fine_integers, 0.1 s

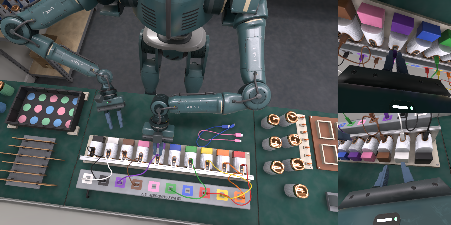R 418 -198 62, 80 26 -54, 31 -95 0, 34. L 511 0 94, 65 0 -76, -2 100 -1, 11. Base. Camera 606 63 825, -34 -5 -94, -13 99 -1
41763,-19824,6232,-26007,-4068,-14197,3381,51148,-40,9365,-304,24298,-88,1075,0,0,0

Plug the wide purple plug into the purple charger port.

41761,-19824,6234,-26006,-4068,-14199,3381,51236,-137,8977,-301,24288,-91,0,14,-4,-1
